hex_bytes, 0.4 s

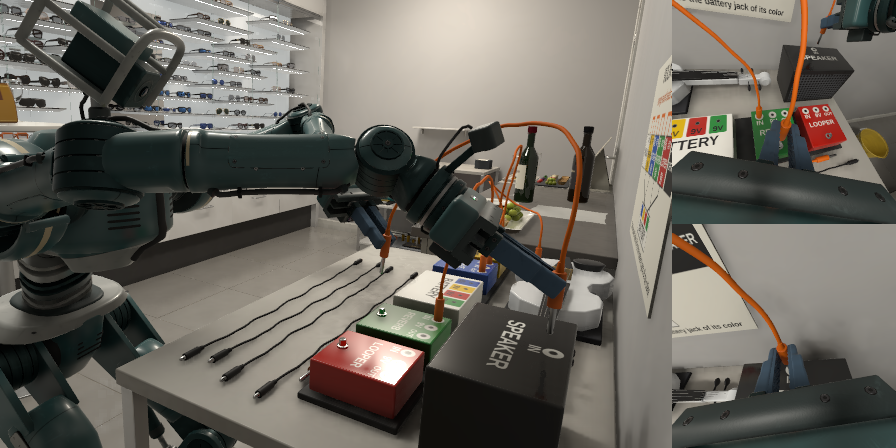R 219 148 449, 80 50 -32, -36 -2 -93, 12. L 83 184 732, 50 58 -64, -78 -1 -62, 12. Base. Camera 1179, 1 22 98, 100 -4 0

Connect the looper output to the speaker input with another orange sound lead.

7687FB89B800800800FFA8208778927E680E82DFFA800800800
